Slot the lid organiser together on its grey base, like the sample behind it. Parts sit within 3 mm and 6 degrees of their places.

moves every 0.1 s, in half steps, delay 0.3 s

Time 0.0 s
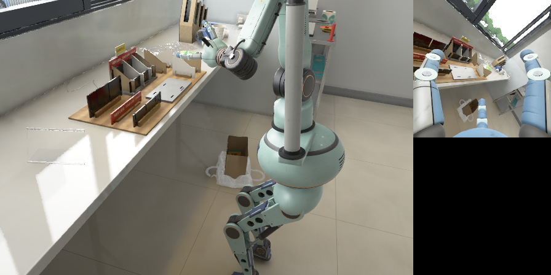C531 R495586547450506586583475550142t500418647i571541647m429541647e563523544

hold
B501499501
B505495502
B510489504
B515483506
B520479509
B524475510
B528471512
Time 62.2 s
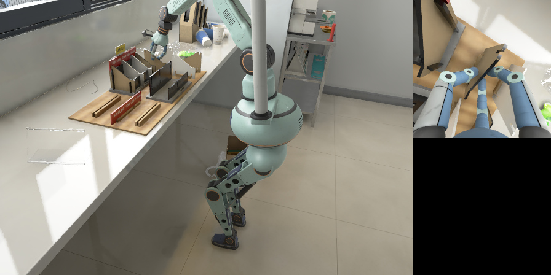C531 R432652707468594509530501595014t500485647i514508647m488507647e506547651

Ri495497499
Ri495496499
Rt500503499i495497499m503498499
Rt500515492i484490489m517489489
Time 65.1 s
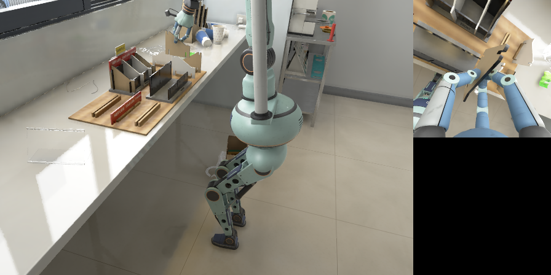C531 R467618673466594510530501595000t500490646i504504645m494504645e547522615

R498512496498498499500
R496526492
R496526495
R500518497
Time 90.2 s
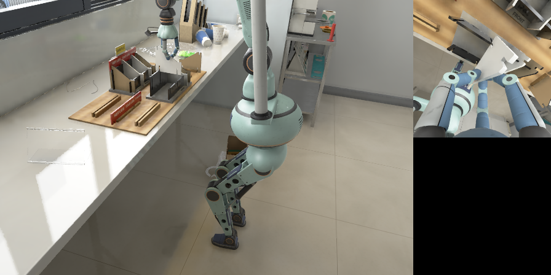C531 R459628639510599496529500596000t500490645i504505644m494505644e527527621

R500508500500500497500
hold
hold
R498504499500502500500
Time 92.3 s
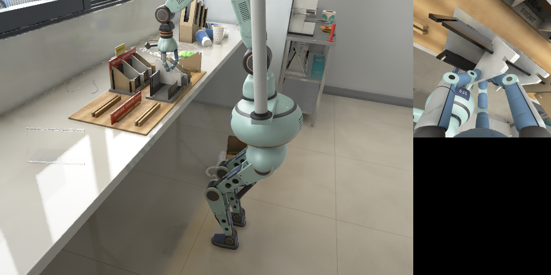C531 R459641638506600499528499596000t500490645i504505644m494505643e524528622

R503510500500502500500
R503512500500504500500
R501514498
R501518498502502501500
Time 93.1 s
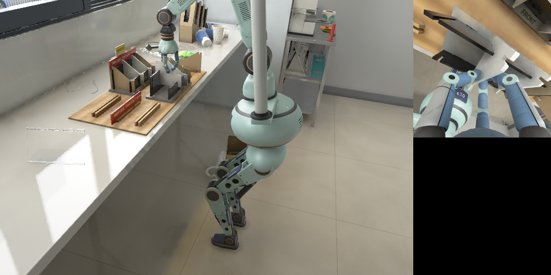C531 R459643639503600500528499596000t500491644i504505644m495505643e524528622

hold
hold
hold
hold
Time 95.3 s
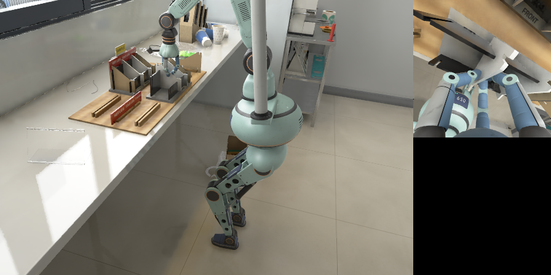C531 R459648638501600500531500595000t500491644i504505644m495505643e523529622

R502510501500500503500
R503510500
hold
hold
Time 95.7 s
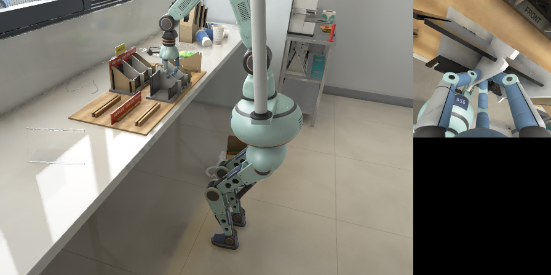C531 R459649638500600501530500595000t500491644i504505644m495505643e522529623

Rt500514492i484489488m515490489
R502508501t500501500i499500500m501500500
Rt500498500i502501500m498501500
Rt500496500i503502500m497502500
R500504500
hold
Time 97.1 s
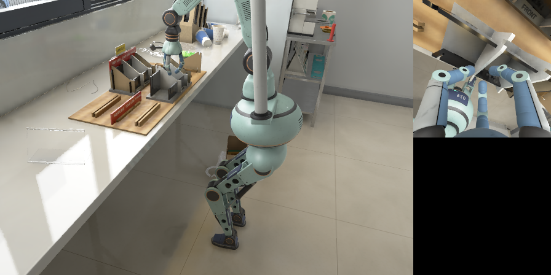C531 R464640640499600501527500596033t500475646i521513646m480513646e533525620

R513490567501420498500
R514490562501418498500
R514492562501416498500
R511492563501416498500
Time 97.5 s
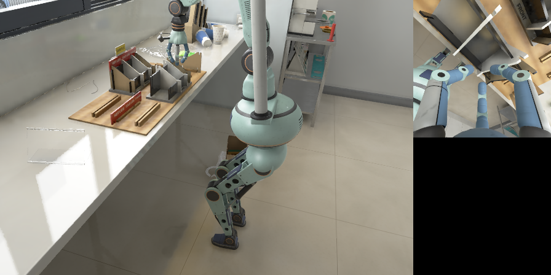C531 R469635654499600500483500598036t500474647i522513646m478513646e534525622

R511492563503414500500
R511492563503414500500i501501500
R511492563501414498500
R511492563502414497500
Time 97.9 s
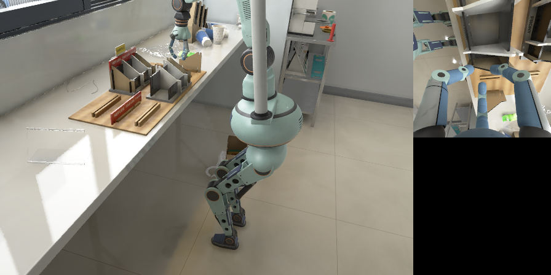C531 R472633668499600499428500570036t500474647i522513646m478513646e532526625

R513492564503412500500
R513492564503410500500
R513494564501410498500
R512496565501410498500
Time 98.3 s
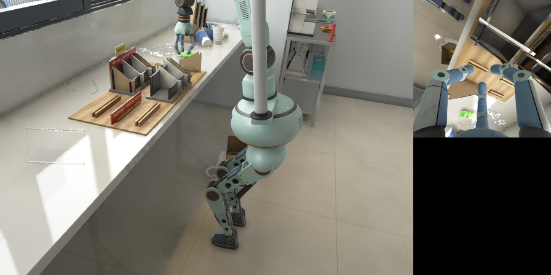C531 R474631682500600499401500512037t500474647i523513647m478513646e530527630

R512498565501408498500
R512500565503410500500
R515502568503412500500
R518512575503424500500
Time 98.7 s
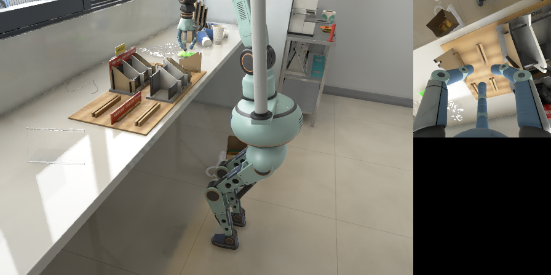C531 R477629696500600499415500448037t500474647i523513647m478513646e527530637

R516522576501442498500
R512530558501464498500
R507534532
R503522512502496501500
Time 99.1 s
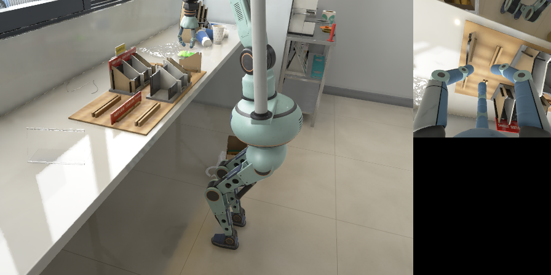C531 R480631711500600500459500409037t500474647i523513647m478513646e524535647

hold
hold
hold
R496522495t500505500i496497500m504497500
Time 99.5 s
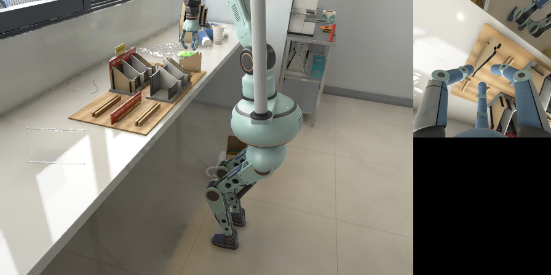C531 R482636718500600500470500405037t500474647i523513647m478513646e523537651

R493544493500502500500
R494556495t500505500i496497500
R497556498t500505500i496498500m504498500
R498548499t500505500i496498500m504498500
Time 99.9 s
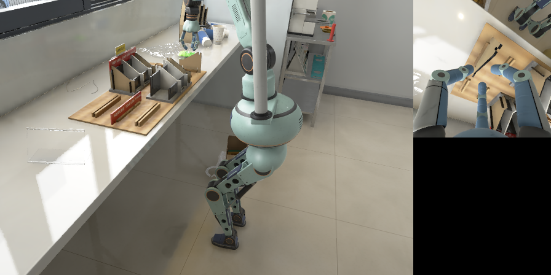C531 R481639717500600500470500405033t500476647i522512647m479512647e522538652

R498534499t500505500i496498500m504498500
R500516500t500505500i495498500m504498500
R500506500t500505500i496498500m504498500
Rt500505500i496497500m504497500
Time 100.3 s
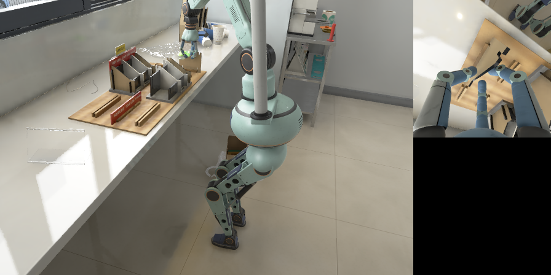C531 R480650716500600500469500405022t500482647i517510647m484509647e519541655

Rt500505500i496497500m504497500
Rt500505500i495497500m505497500
Rt500500499i499500500m505497500
Rt500499499m506496499
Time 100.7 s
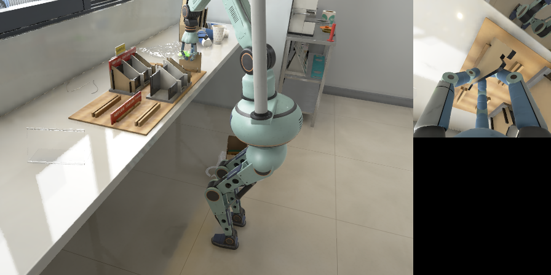C531 R480652716500600500469500405011t500488647i513507647m488507647e519542655

Rm506495499
Rt500508497i492495496m508495495
Rt500520490i478487485m520488485
Rt500529481i468481472m529482471
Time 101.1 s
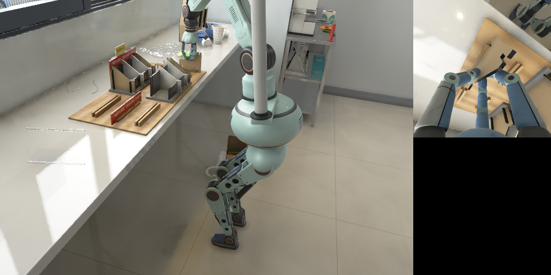C531 R480652716500600500469500405008t500487647i511507647m492506648e519542655

Rt500530478i469480470m531479468
R500494500t500529479i469481470m530479469
R500472500m529479470
R501446498t500528480
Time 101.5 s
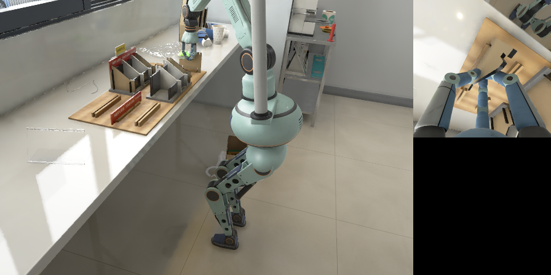C531 R480652716500600500469500405000t500490646i506505645m496505646e519542655

R497420490500506500500i470481471
R492406480500516500500m531480468
R486412458499536502500
R480424439499558502500
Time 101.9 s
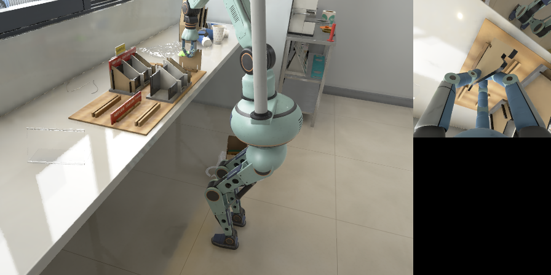C531 R480644716500600500468500405000t500490646i506505645m496505646e521538651

R477442429500574500500
R476456424498582499500
R476468424497584500500
R478474422499586502500
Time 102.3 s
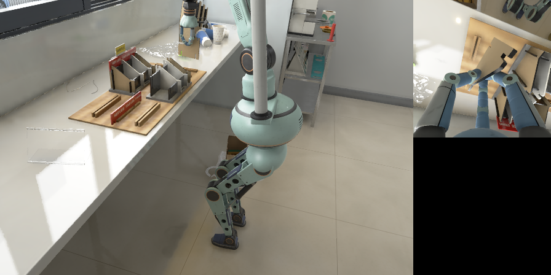C531 R477626706500600500439500421000t500491646i506505645m496505645e526531639

R479480423499586502500
R478484422497586500500
R479486423496582502500
R479486423499582502500
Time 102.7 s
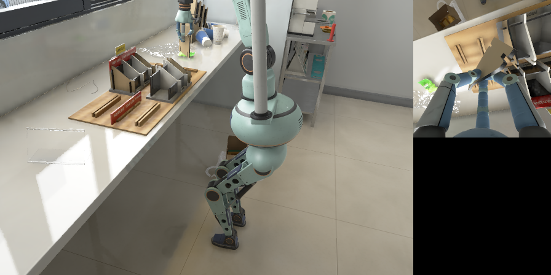C531 R472619689500600501404500471000t500491646i506505645m496505645e530527630

R481488420499582502500
R480488422497580500500
R479488423497578500500
R479488423497580500500
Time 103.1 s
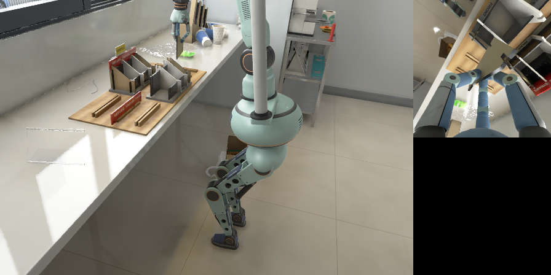C531 R468616672500600501405500533000t500491646i506505645m496505645e535525623

R480488419497580500500
R480490419497578500500
R479490420499580502500
R477492419499578502500
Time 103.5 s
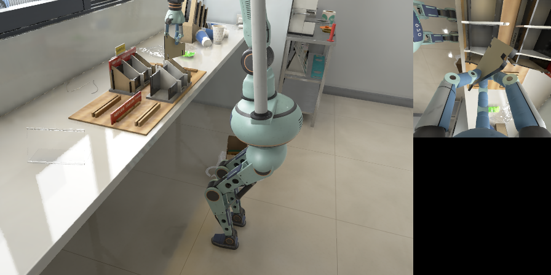C531 R463613655501600500440500580000t500491646i506505645m496505645e538524620

R476496414497576500500
R474500410496572502500
R472508408497556500500
R475518415497538500500
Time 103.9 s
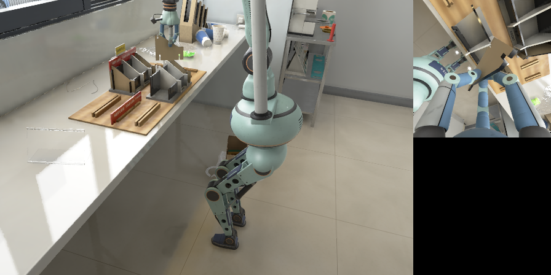C531 R459612638501600501493499600000t500491646i506505645m496505645e539523618

R480530439497522500500
R490534466
R495522486
hold
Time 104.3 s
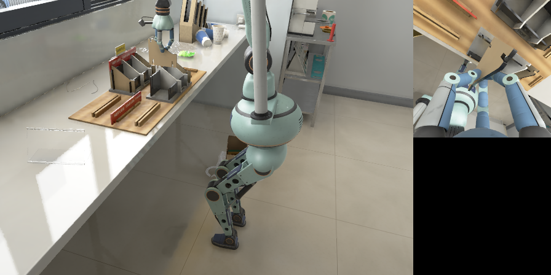C531 R453614619501600500529500596000t500491646i506505645m496505645e534524617

R500500500
hold
hold
hold
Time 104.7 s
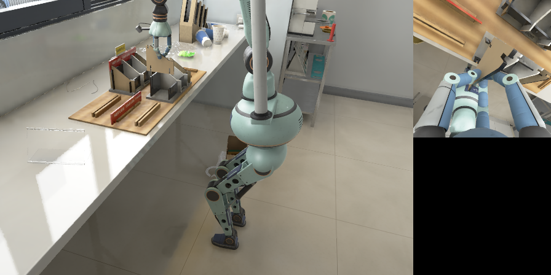C531 R452618616501600499531501595000t500491646i506505645m496505645e533525617

R500512503502502501500
R500524503
R502524501
R502518501
R500516500500500497500
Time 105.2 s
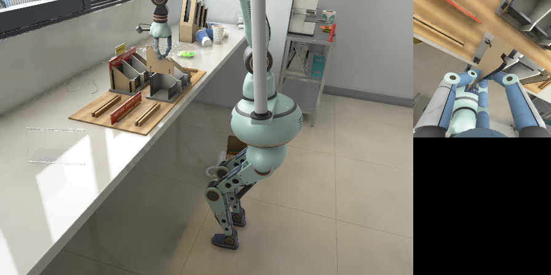C531 R452621617500600500531500595000t500491646i506505645m496505645e532525617

R497518500497500493500
R497526500495500484500
R496534502494500478500
R496540502494500481500
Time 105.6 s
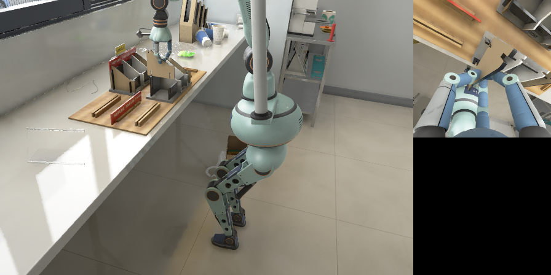C531 R453625617503600499531500595000t500491646i506505645m496505645e529526617

R497540500497500488500
R500524500
hold
hold
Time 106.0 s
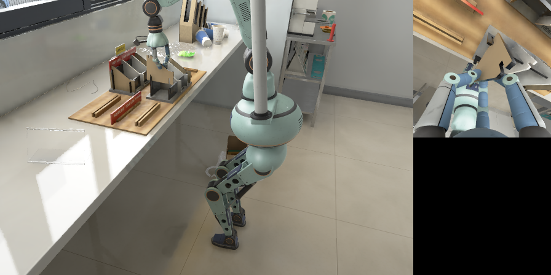C531 R452632617515599495531500595000t500491646i505505644m496505645e519530618

R501508498498502496500
R501514498497502490500
R500518500
R500522500
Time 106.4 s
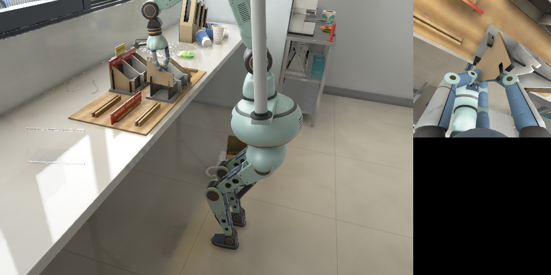C531 R452633617516599495532500595000t500491646i505505644m496505645e518530618

R503524500501500506500
R503524500503500512500
R504520498505500514500
R504518498503500512500
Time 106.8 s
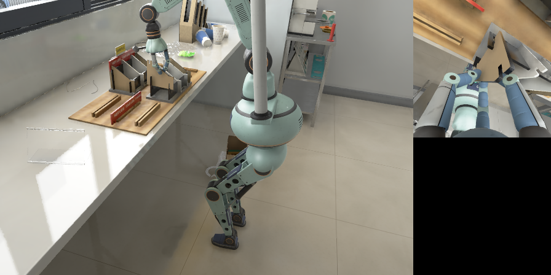C531 R452637617518598494532500595000t500491646i505505644m496505645e516531618

R501512498503500510500
hold
R500502500500500500500
hold
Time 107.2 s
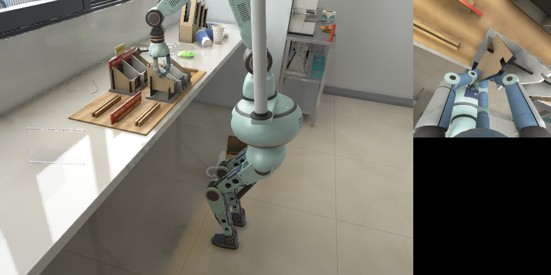C531 R453641616508600497532500595000t500491646i505505644m496505645e519530618

hold
R499504502
R499506502
R499508502501500498500
R500512500
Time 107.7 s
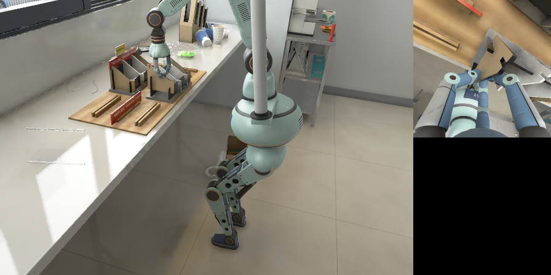C531 R453641616508600497532500595000t500491646i505505644m496505645e519530618

R500514500500500500500
R500512500500500503500
R500512500501500506500
R500512500501500506500
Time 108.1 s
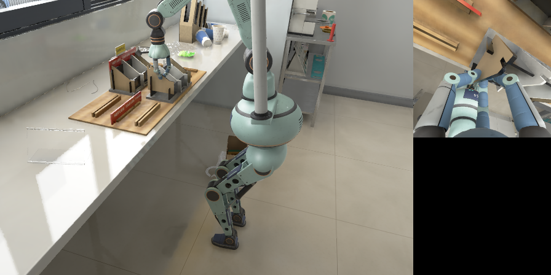C531 R453643617509600497532500595000t500491646i505505644m496505645e518531618

R500512500501500506500
R500512500502500504500
R500514500502500504500
R500514500502500504500
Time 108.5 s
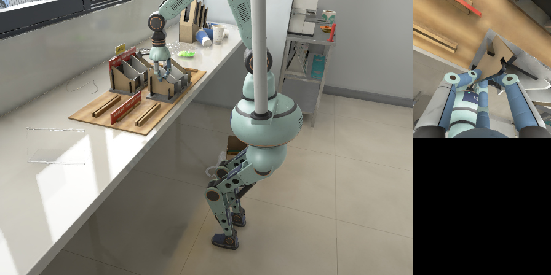C531 R453645617506600498532500595000t500491646i505505644m496505645e518530618

R499514502502500504500
R499514502502500504500
R497514500
R499512502500500503500
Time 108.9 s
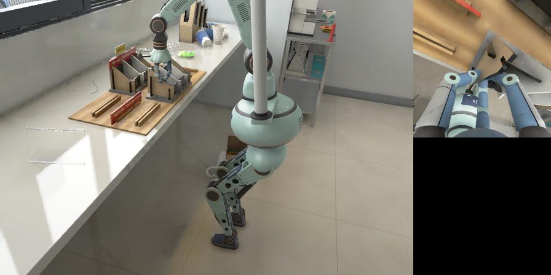C531 R453648617503600499532500595000t500491646i505505644m496505645e518530618

R500512500
Rm530480469
hold
Rt500527481
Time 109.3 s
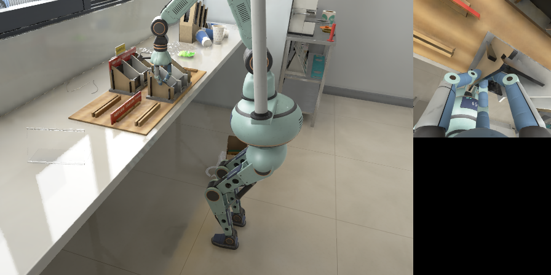C531 R453649617501600500532500595000t500491645i506505644m496505645e518530617

Rt500525484i472482475m528481473
Rt500512494i486491491m514490490
R500508500t500499500i500500501m500500501
Rt500497500i502501500m498501500
Rt500496500i504502500m497502500
Rt500494500i505502500m493503499
Rt500493501i506501501m492502500
Rt500497501i505501501m492501501
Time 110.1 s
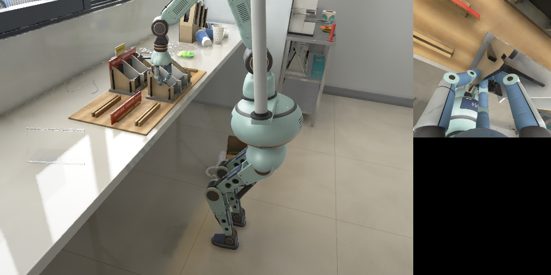C531 R453650617501600500532500595005t500488646i508507646m494507646e517531618

R500498500t500498501i505501501m494501501
R506482499t500492500i510505500m490504500
R514458495m492504500
R515436486500498503500i507504500
